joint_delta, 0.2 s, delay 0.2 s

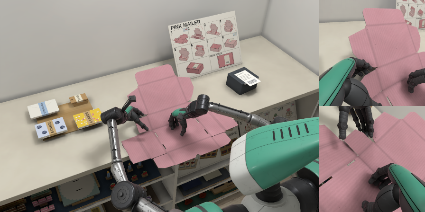R joints 102 21 -70 82 59 -76 43, 665 12 822, -7 7 -100, 96 28 -5, 43, tips 15 19 125, 21 74 125, 3 80 127, -13 75 122, -27 77 109. L joints 95 31 -48 55 91 -71 21, 740 146 861, -22 -66 -72, -97 17 14, 87, tips 15 4 125, 21 -100 125, 5 -96 125, -12 -99 122, -28 -99 105. Torso joints 86. Base. Camera -242 546 1890, 67 -33 -66, -42 -91 2

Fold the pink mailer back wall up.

R493612478765371500650499t500500500i500500500m500497499r500500500l500500500 L506530488493463519474501t500500500i500502501m499498500r500500500l500500500 B500500500
